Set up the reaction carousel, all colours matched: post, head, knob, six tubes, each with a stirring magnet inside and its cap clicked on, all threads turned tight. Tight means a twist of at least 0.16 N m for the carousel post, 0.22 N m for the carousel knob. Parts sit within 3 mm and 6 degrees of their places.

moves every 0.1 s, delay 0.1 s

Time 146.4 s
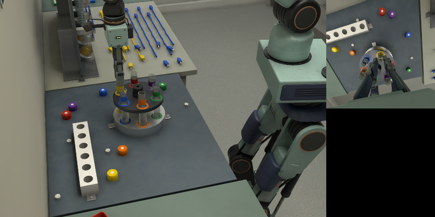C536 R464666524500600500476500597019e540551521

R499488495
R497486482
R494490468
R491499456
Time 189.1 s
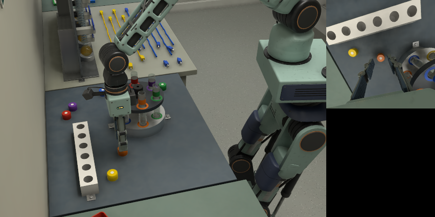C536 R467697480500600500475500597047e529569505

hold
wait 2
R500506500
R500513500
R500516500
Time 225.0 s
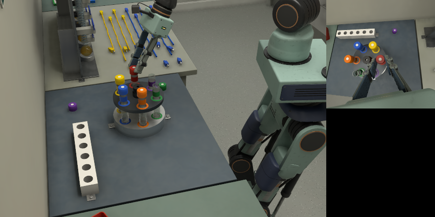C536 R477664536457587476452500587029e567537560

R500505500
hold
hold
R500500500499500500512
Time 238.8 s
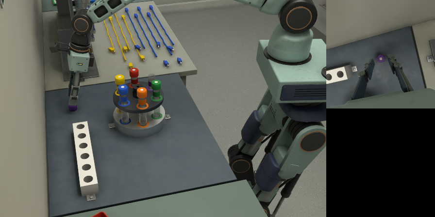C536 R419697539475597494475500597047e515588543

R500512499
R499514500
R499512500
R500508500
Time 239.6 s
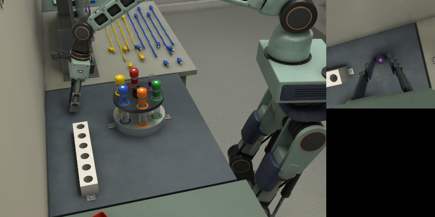C536 R419704539475597494475500597047e514592543

R500500500500500500460
R500500500500500500460
R500500500500500500465
hold
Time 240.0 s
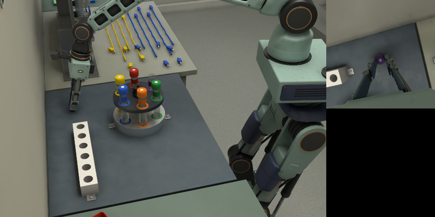C536 R419704539475597494475500597030e514592543

hold
hold
hold
R501493500
R501483500
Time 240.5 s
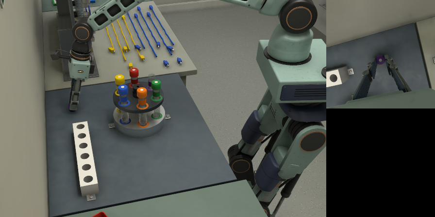C536 R419704539475597494475500597029e514592543

R504469499
R508458499500500499500
R516452499
R523452498
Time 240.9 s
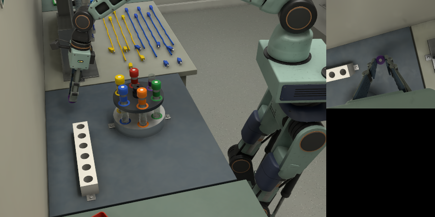C536 R421691538475597494475500597029e517583543

R531455497
R537460496
R543465495
R547470495
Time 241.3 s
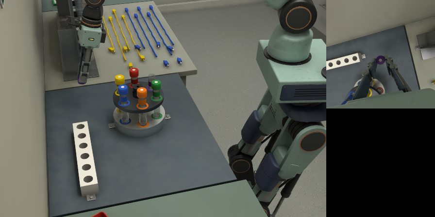C536 R434672537475597494475500597029e529562543

R550475495
R551479495
R552483495
R554485495
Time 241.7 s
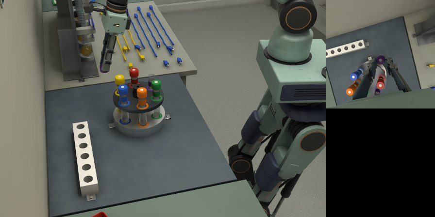C536 R454660535475596494476500597029e547544541

R555487494
R554491494
R551501495
R544510496
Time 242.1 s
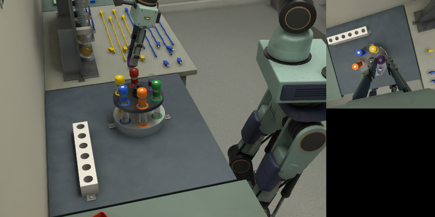C536 R478654532475597493475500597029e567533539

R527513497
R512513498
R503510499
hold
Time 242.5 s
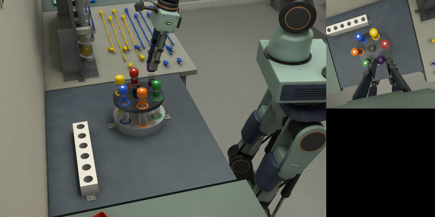C536 R491658531475597493476500597029e573531538

R500501500
hold
hold
hold
hold
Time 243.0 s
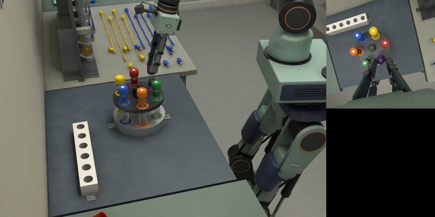C536 R491660531476597493475501597029e572531538

R500505500
R499511499501500500500
R500515499
R502516500
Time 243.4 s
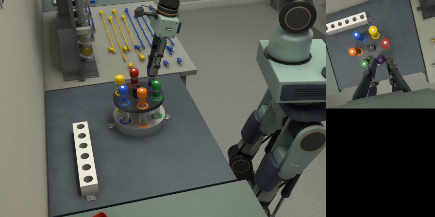C536 R491663531476597494475500597029e570532538

R503515501
R505516501
R504517501500500499500
hold
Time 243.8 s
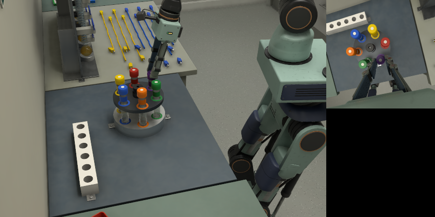C536 R491665531473596494475499597029e568532538

hold
R503516500
R503515500
R502510500
R501505499
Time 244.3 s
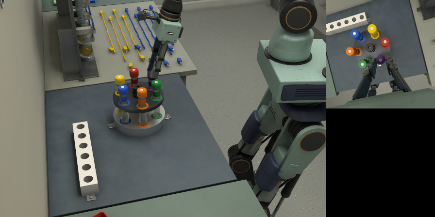C536 R491665531473596494475499597029e569532538

R500499499
R499494499
R499493500
hold
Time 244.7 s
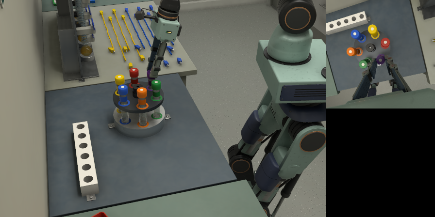C536 R491664531475597494475500597029e569532538

hold
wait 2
R500503500
R500505500
hold
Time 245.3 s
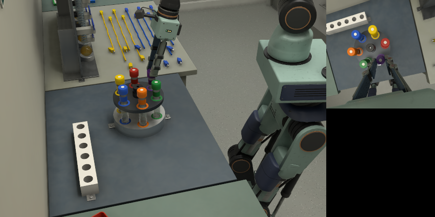C536 R491664531475597494475500597029e569532538

R500501500
hold
hold
R500500500500500500513
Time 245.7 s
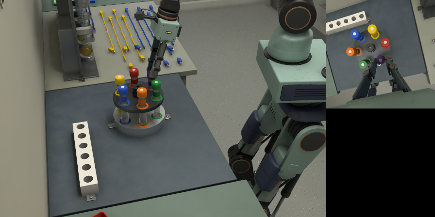C536 R491665531475597494475500597029e569532538

hold
hold
hold
hold
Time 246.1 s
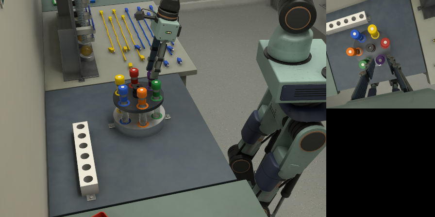C536 R491665531475597494475500597042e569532538

hold
R500495500
R500488500
R501478500
R501471499
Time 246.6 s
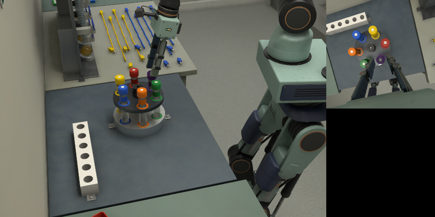C536 R491661531475597494475500597042e571532538

R501479499
Re504498493
hold
Re499500491
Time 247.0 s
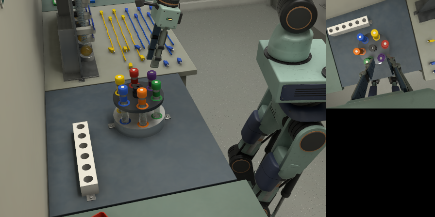C536 R491654531475597494475500597042e577529536

hold
R500500499e500501490
Re499501489
hold
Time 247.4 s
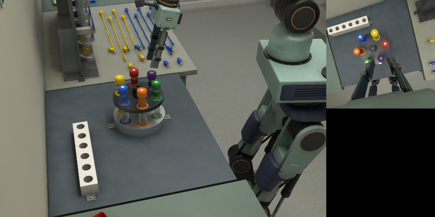C536 R491654531475597494475500597042e576530532

Re499501491
hold
R500500498499500500500e499501489
R505491499499500500540e509498494
